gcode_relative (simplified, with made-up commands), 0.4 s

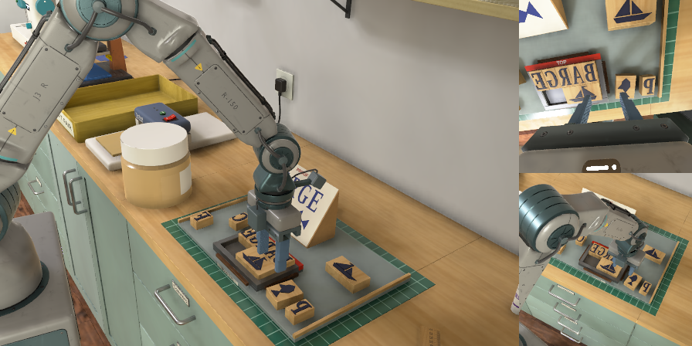R 525 -108 965, 0 1 -100, 11 -99 -1, 52. Base. Camera 166 -812 1561, 38 80 -47, 91 -42 2

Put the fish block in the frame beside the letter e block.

G91 G1 X4.9 Y-33.3 Z-13.0 A0.1 B0.0 C-2.9 S52.0
